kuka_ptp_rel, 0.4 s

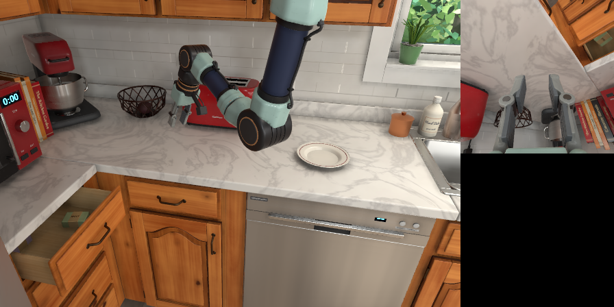R joints 41 7 108 6 -92 -2, 363 -282 363, 36 -18 -92, 59 81 7, 32. Torso joints 607. Camera -15 637 800, 19 -85 -50, -98 -22 1

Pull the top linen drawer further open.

PTP_REL {A1 -6.85, A2 -6.64, A3 1.39, A4 2.61, A5 12.91, A6 18.38}
